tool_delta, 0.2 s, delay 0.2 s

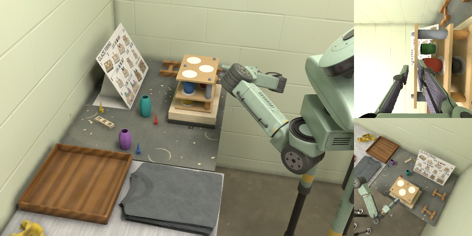R 248 927 1652, -91 -2 40, -2 100 1, 21. Base. Camera 1158, 2 59 81, 100 -3 0

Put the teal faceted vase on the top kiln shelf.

R500498495500500500500 B500500500
